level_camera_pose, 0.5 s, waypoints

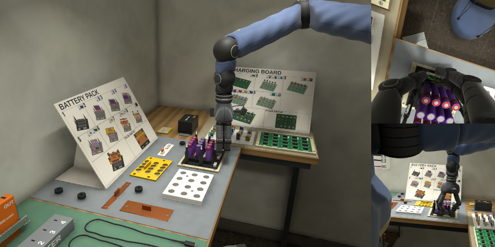R 146 472 1001, 2 100 -5, -6 -5 -100, 26, tips 0 -26 176, 15 13 173, -15 32 178. Base. Camera 1320, 0 35 94, 100 -1 0
R536618500502600495494495400026t500500500i500500500m500500500 B500500500

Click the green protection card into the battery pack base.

R536622500503600495493495400011t500516495m500474491
